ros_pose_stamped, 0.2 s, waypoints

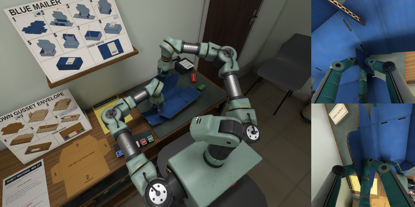R 596 -162 234, 25 2 -97, -80 57 -19, 6, tips 0 -10 146, 14 -4 146, 8 1 140. L 528 -68 66, 21 -12 -97, -12 98 -15, 12, tips 0 13 147, 12 -7 147, -13 -8 146. Base. Camera -42 234 862, 57 -29 -77, -52 -85 -6
right_pose: {position: {x: 0.5958, y: -0.1624, z: 0.2340}, orientation: {x: -0.463, y: 0.877, z: -0.049, w: 0.117}}
right_gripper: {position: 0.0055}
right_thumb: {thumb_x: 0.0000, thumb_y: -0.0097, thumb_z: 0.1459}
right_index: {index_x: 0.0140, index_y: -0.0039, index_z: 0.1464}
right_middle: {middle_x: 0.0079, middle_y: 0.0014, middle_z: 0.1401}
left_pose: {position: {x: 0.5275, y: -0.0678, z: 0.0660}, orientation: {x: -0.065, y: 0.990, z: -0.067, w: 0.102}}
left_gripper: {position: 0.0123}
left_thumb: {thumb_x: 0.0000, thumb_y: 0.0126, thumb_z: 0.1469}
left_index: {index_x: 0.0122, index_y: -0.0072, index_z: 0.1465}
left_middle: {middle_x: -0.0134, middle_y: -0.0080, middle_z: 0.1463}
base: {forward: 0.0000, left: 0.0000, turn_left: 0.000}

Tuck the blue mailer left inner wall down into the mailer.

right_pose: {position: {x: 0.5920, y: -0.1648, z: 0.2340}, orientation: {x: -0.448, y: 0.883, z: -0.052, w: 0.132}}
right_gripper: {position: 0.0423}
right_thumb: {thumb_x: 0.0010, thumb_y: 0.0184, thumb_z: 0.1259}
right_index: {index_x: -0.0282, index_y: -0.0167, index_z: 0.1100}
right_middle: {middle_x: 0.0280, middle_y: -0.0195, middle_z: 0.1111}
left_pose: {position: {x: 0.5324, y: -0.0638, z: 0.0660}, orientation: {x: -0.048, y: 0.989, z: -0.066, w: 0.123}}
left_gripper: {position: 0.0026}
left_thumb: {thumb_x: 0.0000, thumb_y: 0.0122, thumb_z: 0.1462}
left_index: {index_x: 0.0058, index_y: -0.0032, index_z: 0.1461}
left_middle: {middle_x: -0.0073, middle_y: -0.0039, middle_z: 0.1464}
base: {forward: 0.0000, left: -0.0001, turn_left: -0.001}
